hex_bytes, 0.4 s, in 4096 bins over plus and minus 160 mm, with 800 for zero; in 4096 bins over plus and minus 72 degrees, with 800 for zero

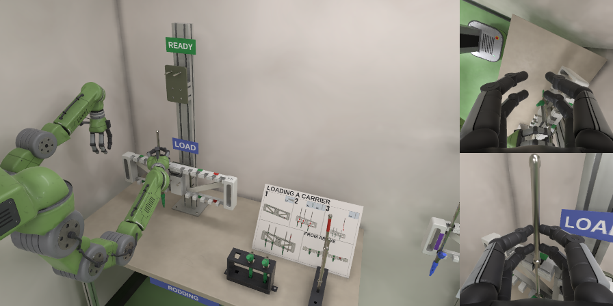R -312 686 1316, -17 2 99, 99 0 17, 5, tips 18 -10 147, 18 11 146, -18 11 146, -18 -11 146. L -548 648 1276, 0 100 0, 4 0 100, 27, tips 18 22 147, 18 -21 147, -18 -21 147, -18 21 147. Base. Camera 1056, 1 46 89, 100 -2 0

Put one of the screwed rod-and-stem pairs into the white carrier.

7F8816822800800800FFF800800800800800800800800800800800800800800800800800800C97800800800800800800800800800800800800800800800
